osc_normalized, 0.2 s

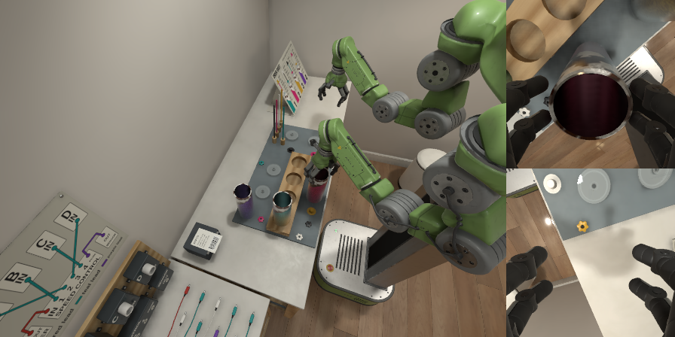R 379 -443 263, 0 0 -100, 96 -29 0, 77, tips 19 -47 146, 18 46 146, -18 46 146, -18 -47 147. L 347 -18 207, 0 0 -100, -71 -70 0, 74, tips 18 44 147, 18 -47 146, -18 -47 146, -18 47 146. Base. Camera 359 565 1022, 27 -52 -81, -93 -35 -8

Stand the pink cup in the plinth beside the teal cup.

[0.000, 0.000, 0.000, 0.000, 0.000, 0.000, -0.23, 0.000, 0.000, 0.000, 0.000, 0.000, 0.000, 0.000, 0.000, 0.000, 0.000, 0.000, 0.000, 0.002, 0.000, -0.047, 0.000, 0.000, 0.000, 0.07, 0.000, 0.000, 0.000, 0.000, 0.023, 0.000, 0.000, 0.023, 0.000, 0.000, -0.023, 0.000, 0.000, 0.000, 0.000]
